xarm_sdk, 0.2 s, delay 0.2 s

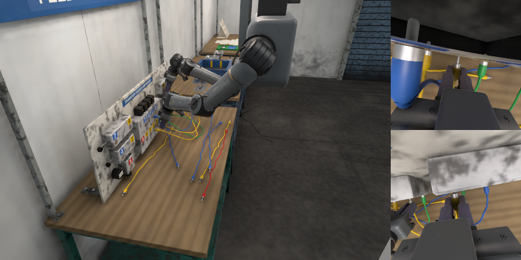R 566 -307 278, 38 -14 -92, -1 -99 14, 14. L 557 -140 104, 36 -16 -92, 1 -98 18, 14. Base. Camera 38 1191 871, 20 -85 -49, -98 -22 -2
right.set_servo_cartesian([565.9, -306.9, 278.3, 171.1, -22.0, 2.9])
right.set_gripper_position(128)
left.set_servo_cartesian([557.1, -139.7, 103.7, 169.2, -21.0, 4.4])
left.set_gripper_position(129)
base.move(0.0, 0.0, 0.0)

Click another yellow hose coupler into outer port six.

right.set_servo_cartesian([578.6, -306.2, 284.8, 171.1, -22.5, 2.9])
right.set_gripper_position(0)
left.set_servo_cartesian([571.8, -139.3, 110.2, 169.1, -21.5, 4.4])
left.set_gripper_position(4)
base.move(1.2, 0.0, 0.1)
